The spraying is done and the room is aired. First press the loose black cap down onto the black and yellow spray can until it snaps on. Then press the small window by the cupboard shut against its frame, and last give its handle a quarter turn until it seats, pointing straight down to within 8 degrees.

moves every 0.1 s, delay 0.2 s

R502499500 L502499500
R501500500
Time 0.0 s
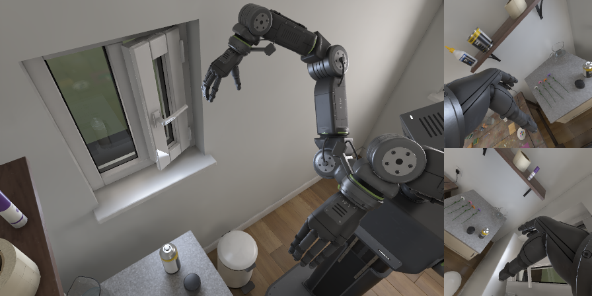C546 R503611409500600500417500444081t513490603i518589604m503590605r489590602l476588586e584605439 L544621306500600500583500556080t513510603i518411604m503410605r489410602l476412586e631588284

R498506503
R491515507500500499500e490509508
R483527512500500497500e482517514 L502500499
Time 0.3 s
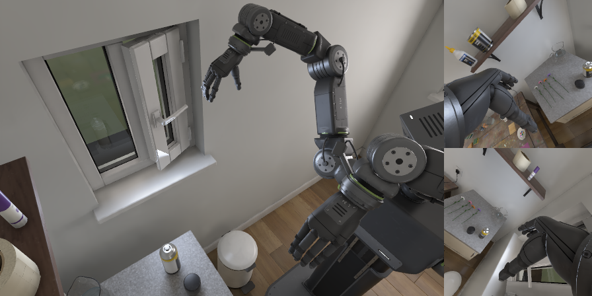C546 R503611409500600500417500444081t513490603i518589604m503590605r489590602l476588586e584605439 L544620306500600500583500556080t513510603i518411604m503410605r489410602l476412586e631588284

R474541515500500496500e473525519
R466557516500500494500e465535522
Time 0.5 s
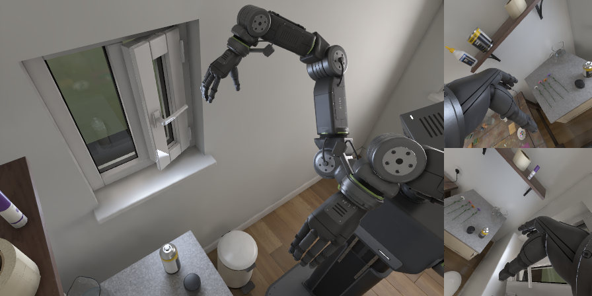C546 R501615411501600500417501444081t513490603i518589604m503590605r489590602l476588586e581607441 L544620306500600500583500556080t513510603i518411604m503410605r489410602l476412586e631588284

R460572514500499494500e458545523
R456586508501497493500e452555522
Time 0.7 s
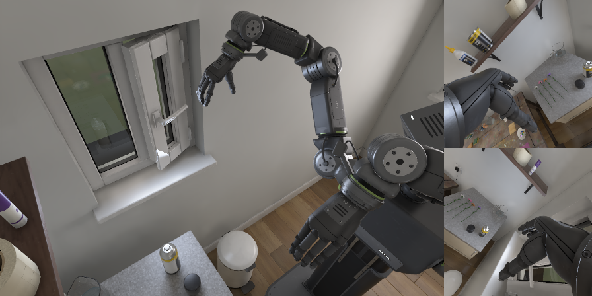C546 R497621413503600500417503444081t513490603i518589604m503590605r489590602l476588586e576612445 L544621306500600500583500556080t513510603i518411604m503410605r489410602l476412586e631588284

R454598498502495494500e447564518
R455608485502493494500e444573512
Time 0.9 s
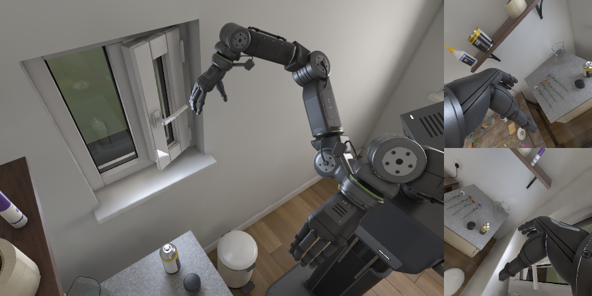C546 R490633416507600499418506444081t513490603i518589604m503590605r489590602l476588586e569620449 L544621306500600500583500556080t513510603i518411604m503410605r489410602l476412586e631589284

R459615469502491495500e442581503
R464617453502488496500e444587493
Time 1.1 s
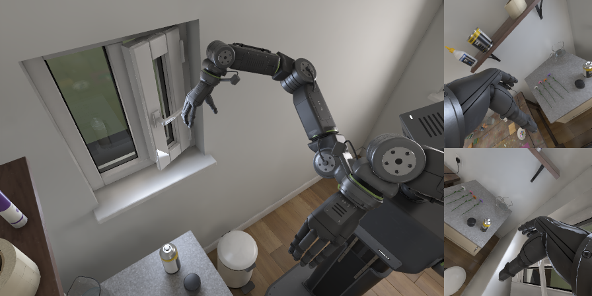C546 R481653416513599501420510441081t513490603i518589604m503590605r489590602l476588586e560631451 L544621306500600500583500556080t513510603i518411604m503410605r489410602l476412586e631588284

R471616436502486498500
R479611420501485501500
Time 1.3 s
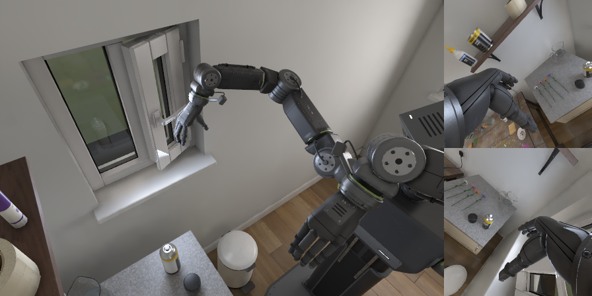C546 R476668412515599502423513438081t513490603i518589604m503590605r489590602l476588586e551644451 L544621306500600500583500556080t513510603i518411604m503410605r489410602l476412586e631588284

R489602408500484503500
R498589399499483505500
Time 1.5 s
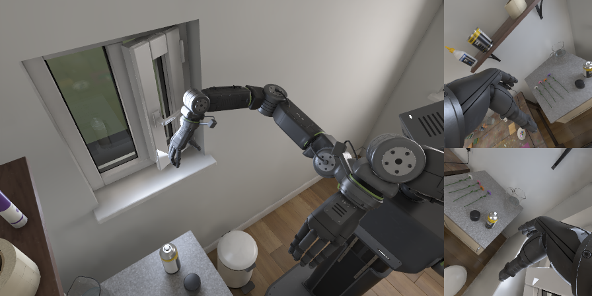C546 R469691399517599505430515431081t513490603i518589604m503590605r489590602l476588586e542659448 L543621306500600500583500556080t513510603i518411604m503410605r489410602l476412586e631588284

R507574394498483506500
R514560394497484507500
